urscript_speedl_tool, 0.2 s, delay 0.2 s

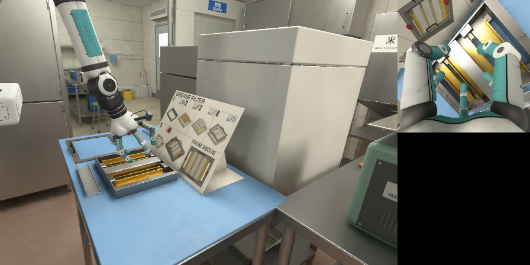R -201 322 747, 36 91 21, -83 42 -38, 90, tips 0 -53 147, 50 -16 146, 31 43 146, -31 43 147, -50 -16 147. Base. Camera 408, 1 32 95, 100 -4 0

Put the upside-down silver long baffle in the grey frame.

speedl(in_tool([0.015, 0.026, -0.011, -0.09, 0.10, 0.52]), a=5)
rq_move(110)
set_thumb([0.000, 0.000, 0.000])
set_index([0.000, 0.000, 0.000])
set_middle([0.000, 0.000, 0.000])
set_ring([0.000, 0.000, 0.000])
set_little([0.000, 0.000, 0.000])
set_base([0.000, 0.000, 0.00])
